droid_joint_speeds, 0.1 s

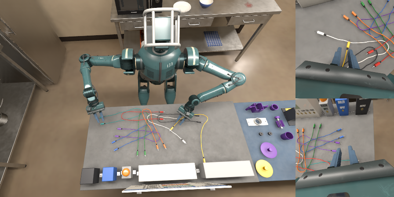R joints 119 105 -115 124 -96 57 3, 412 -412 176, 61 19 -77, 29 -96 0, 23. L joints 86 64 -112 134 -142 42 52, 405 142 73, 50 -42 -76, -64 -77 1, 22. Torso joints 365. Base. Camera 748 -69 1159, -45 -2 -89, 1 100 -2

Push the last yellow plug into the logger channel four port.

[0.00, 0.01, 0.00, 0.00, 0.00, 0.00, 0.00, 0.80, -0.07, -0.05, -0.03, -0.02, -0.03, -0.11, -0.08, 0.80, 0.000, 0.000, 0.000, 0.00]
